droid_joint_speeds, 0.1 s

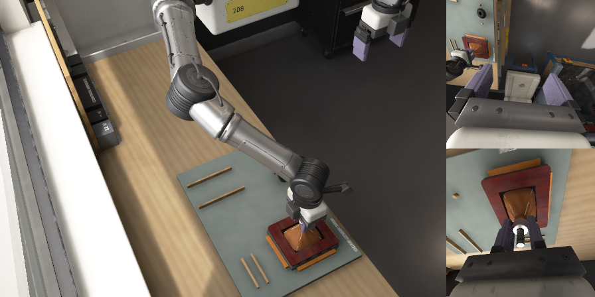R joints 85 21 -115 60 -80 65 -52, 650 -181 111, 0 0 -100, 100 0 0, 28. L joints 107 29 -88 99 107 -98 72, 497 92 443, 0 0 -100, 0 100 0, 94. Torso joints 464. Camera 1130 -570 1096, -61 24 -75, 44 90 -7

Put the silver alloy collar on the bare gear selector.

[0.00, 0.00, 0.00, 0.00, 0.00, 0.00, 0.00, 0.58, 0.00, 0.00, 0.00, 0.00, 0.00, 0.00, 0.00, 0.00, 0.000]
